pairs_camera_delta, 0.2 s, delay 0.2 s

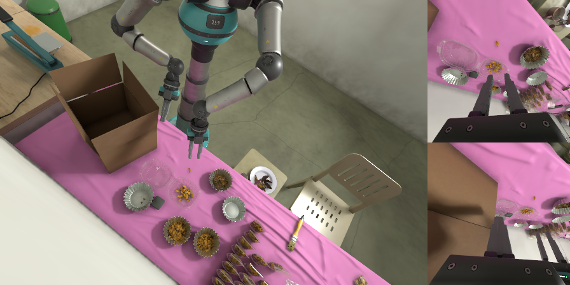R -225 -105 953, -30 90 33, 95 29 8, 0. L -82 56 915, -17 77 62, 97 3 22, 25. Camera 1013, 22 -47 -86

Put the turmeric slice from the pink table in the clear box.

R: position x=-5 y=+13 z=+24 grip=+3 | L: position x=-6 y=+13 z=+23
